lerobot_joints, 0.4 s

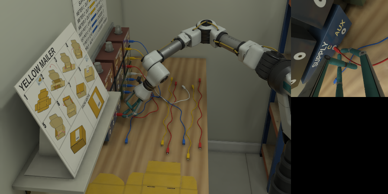R joints 119 71 -120 100 -119 58 62, 668 -455 57, 57 -24 -79, -73 30 -62, 38, tips 0 53 154, 10 6 200, -10 6 199. Torso joints 254. Base. Camera 891 945 1038, -20 -82 -53, -97 25 -3
{"j1.pos": 119.3, "j2.pos": 71.1, "j3.pos": -119.8, "j4.pos": 100.4, "j5.pos": -118.7, "j6.pos": 58.0, "j7.pos": 62.1, "grip.pos": 22, "thumb_x.pos": 0.0, "thumb_y.pos": 52.9, "thumb_z.pos": 154.4, "index_x.pos": 10.1, "index_y.pos": 5.8, "index_z.pos": 199.7, "middle_x.pos": -10.1, "middle_y.pos": 5.7, "middle_z.pos": 199.1, "t1.pos": 254.3, "forward.pos": 0.0, "left.pos": 0.0, "turn_left.pos": 0.0}

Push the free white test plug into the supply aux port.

{"j1.pos": 121.6, "j2.pos": 75.0, "j3.pos": -118.8, "j4.pos": 107.9, "j5.pos": -120.1, "j6.pos": 62.9, "j7.pos": 64.1, "grip.pos": 22, "thumb_x.pos": 0.0, "thumb_y.pos": 53.4, "thumb_z.pos": 154.7, "index_x.pos": 9.9, "index_y.pos": 5.8, "index_z.pos": 199.7, "middle_x.pos": -9.9, "middle_y.pos": 5.7, "middle_z.pos": 199.1, "t1.pos": 254.3, "forward.pos": -0.1, "left.pos": 0.0, "turn_left.pos": 0.0}
